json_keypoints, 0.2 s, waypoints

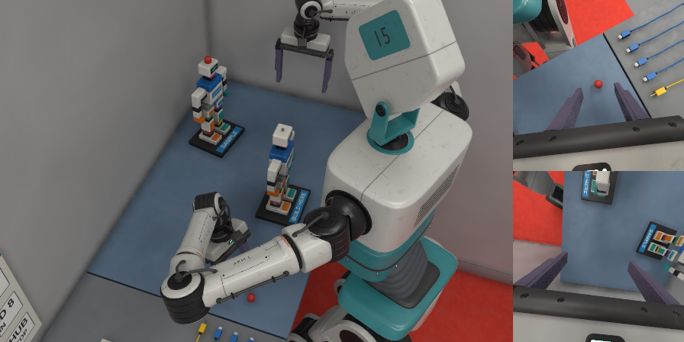R 475 -223 291, 0 1 -100, 93 37 0, 128. L 243 287 62, -41 -1 -91, -3 100 0, 66. Base. Camera -293 857 1389, 43 -50 -75, -75 -66 1
{"right": {"points": [475.6, -223.6, 410.7, 406.7, -250.6, 290.7, 543.9, -195.2, 290.7]}, "left": {"points": [292.7, 288.7, 171.6, 241.9, 330.2, 62.3, 244.6, 244.0, 62.3]}, "base": [0.0, 0.0, 0.000]}

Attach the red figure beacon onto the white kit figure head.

{"right": {"points": [475.7, -223.7, 410.4, 406.8, -250.7, 290.5, 544.0, -195.3, 290.4]}, "left": {"points": [290.9, 288.5, 168.3, 240.8, 329.9, 58.6, 243.9, 243.7, 58.6]}, "base": [0.1, 0.2, 0.000]}
